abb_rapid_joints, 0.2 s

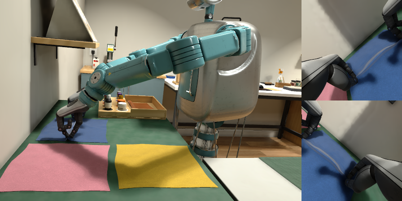R joints 75 -6 -85 47 34 -60 69, 633 38 813, 0 4 -100, 100 -5 0, 0, tips 16 36 122, 18 49 123, 6 44 68. L joints 85 36 -104 72 54 -38 56, 644 229 814, 0 -4 -100, -100 5 0, 0, tips 16 -39 122, 17 -53 123, 6 -44 65. Torso joints 287. Base. Camera 567 1006 1131, -24 -94 -22, -97 23 9
T_ROB_R: MoveAbsJ [74.8,-5.8,-84.9,46.6,34.0,-60.2,69.4], vmax, fine, tool0;
T_ROB_R: g_MoveTo 0.0;
T_ROB_R: Set_thumb [16.3,35.6,122.5];
T_ROB_R: Set_index [18.2,49.1,122.6];
T_ROB_R: Set_middle [6.2,43.5,68.5];
T_ROB_L: MoveAbsJ [85.1,35.7,-103.5,72.2,54.3,-38.5,56.3], vmax, fine, tool0;
T_ROB_L: g_MoveTo 0.0;
T_ROB_L: Set_thumb [16.0,-39.4,122.4];
T_ROB_L: Set_index [16.8,-52.5,123.3];
T_ROB_L: Set_middle [6.4,-43.9,65.0];
Set_torso [286.7];
Set_base [0.0,0.0,0.0];

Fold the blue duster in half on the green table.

T_ROB_R: MoveAbsJ [74.6,-6.3,-85.0,45.6,34.0,-59.7,69.2], vmax, fine, tool0;
T_ROB_R: Set_thumb [17.2,49.6,118.5];
T_ROB_R: Set_index [19.9,37.7,117.9];
T_ROB_R: Set_middle [6.2,43.5,65.5];
T_ROB_L: MoveAbsJ [84.8,35.5,-103.6,71.7,54.5,-38.3,56.0], vmax, fine, tool0;
T_ROB_L: g_MoveTo 0.2;
T_ROB_L: Set_thumb [16.9,-52.9,117.3];
T_ROB_L: Set_index [19.1,-40.4,118.2];
T_ROB_L: Set_middle [6.4,-44.9,63.0];
Set_base [-0.1,0.0,0.0];
